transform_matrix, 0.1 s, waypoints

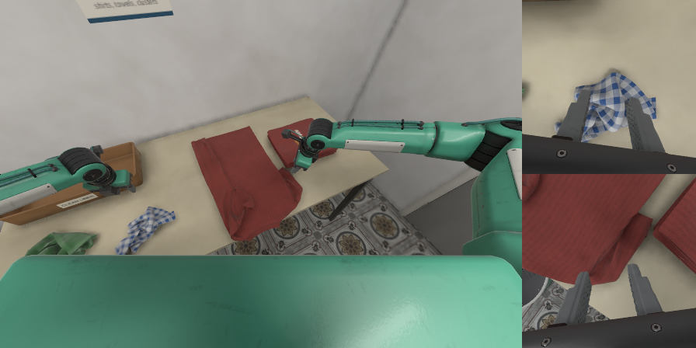R 557 -135 1005, 19 17 -97, 95 -28 14, 41. L 442 502 1001, 19 18 -97, 26 -96 -13, 40. Base. Head 0 55. Camera 126 4 1560, 57 0 -82, 0 -100 0
right matrix: 0.248 0.950 0.191 0.557 0.944 -0.281 0.173 -0.135 0.218 0.137 -0.966 1.005; gripper: 0.041
left matrix: 0.948 0.259 0.185 0.442 0.225 -0.957 0.183 0.502 0.225 -0.132 -0.966 1.001; gripper: 0.040
base: 0.000 0.000 0.000
head: 0.001 0.958

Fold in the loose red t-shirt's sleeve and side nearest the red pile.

right matrix: 0.244 0.951 0.189 0.558 0.944 -0.278 0.177 -0.135 0.220 0.135 -0.966 1.005
left matrix: 0.948 0.260 0.186 0.443 0.227 -0.957 0.183 0.502 0.225 -0.132 -0.965 1.000
base: 0.002 -0.023 0.056
